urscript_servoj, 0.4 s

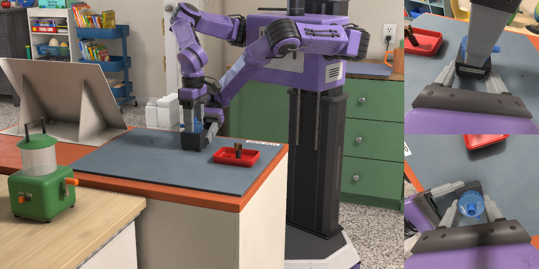R joints 108 6 61 70 -38 -87 152, 557 0 86, 0 0 -100, 95 32 0, 54. L joints 104 -11 49 94 -95 -109 -6, 535 -9 39, 84 34 -42, 38 -93 0, 66. Torso joints 648. Base. Camera 1650 1157 568, -66 -68 -31, -71 70 -2
servoj([1.8869, 0.1040, 1.0703, 1.2206, -0.6553, -1.5106, 2.6444]) # right
rq_move(109) # right
servoj([1.8074, -0.1858, 0.8582, 1.6365, -1.6542, -1.9083, -0.1072]) # left
rq_move(76) # left
set_torso([0.648])
set_base([0.000, 0.000, 0.0000])

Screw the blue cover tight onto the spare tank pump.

servoj([1.8920, 0.1018, 1.0625, 1.2207, -0.6485, -1.5053, 2.6718]) # right
rq_move(53) # right
servoj([1.8046, -0.1924, 0.8600, 1.6245, -1.6385, -1.9167, -0.1029]) # left
rq_move(17) # left
